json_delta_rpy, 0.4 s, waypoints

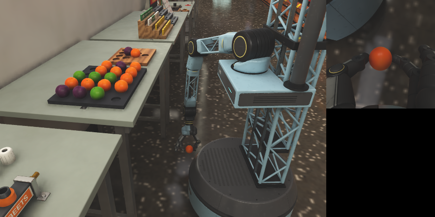R 274 -339 149, 0 40 -92, 100 -1 0, 51, tips 0 -39 176, 30 97 176, 0 36 178, -30 97 176. Camera 448 1068 1318, 1 -86 -51, -100 0 -2

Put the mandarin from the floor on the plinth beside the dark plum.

{"arm": {"position": {"x": 0.0, "y": 0.0, "z": 35.0}, "rotation": {"roll": 0.0, "pitch": 0.0, "yaw": 0.5}, "grip": 0.24, "thumb": {"thumb_x": 0.0, "thumb_y": 8.1, "thumb_z": -1.9}, "index": {"index_x": 0.0, "index_y": -0.4, "index_z": 0.2}, "middle": {"middle_x": 0.0, "middle_y": -12.5, "middle_z": -3.0}, "ring": {"ring_x": 0.0, "ring_y": -1.7, "ring_z": 0.5}}}
